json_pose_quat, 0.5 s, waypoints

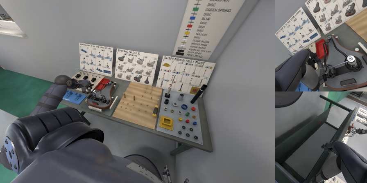R 229 -164 702, 95 -2 -30, -5 98 -22, 96, tips 15 -12 123, 21 106 124, 4 106 125, -13 107 122, -28 104 102. L 320 596 922, 0 0 -100, -91 -41 0, 0, tips 20 -36 107, 19 -56 109, 7 -45 63, -10 -43 56, -22 -42 51. Head 32 49. Camera 117 41 1449, 56 35 -75, 52 -85 0
{"right": {"position": [0.229, -0.164, 0.702], "rotation": [0.588, -0.084, 0.801, -0.074], "gripper": 0.096, "thumb": [0.015, -0.012, 0.123], "index": [0.021, 0.106, 0.124], "middle": [0.004, 0.106, 0.125], "ring": [-0.013, 0.107, 0.122], "little": [-0.028, 0.104, 0.102]}, "left": {"position": [0.320, 0.596, 0.922], "rotation": [0.000, -0.841, 0.542, -0.001], "gripper": 0.000, "thumb": [0.020, -0.036, 0.107], "index": [0.019, -0.056, 0.109], "middle": [0.007, -0.045, 0.063], "ring": [-0.010, -0.043, 0.056], "little": [-0.022, -0.042, 0.051]}, "head": [0.551, 0.849]}

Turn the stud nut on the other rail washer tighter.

{"right": {"position": [0.229, -0.163, 0.702]}, "left": {"position": [0.320, 0.595, 0.922], "rotation": [0.000, -0.839, 0.543, -0.002], "gripper": 0.008, "thumb": [0.020, -0.030, 0.107], "index": [0.018, -0.064, 0.108], "middle": [0.007, -0.044, 0.067], "ring": [-0.010, -0.042, 0.059], "little": [-0.022, -0.040, 0.054]}}
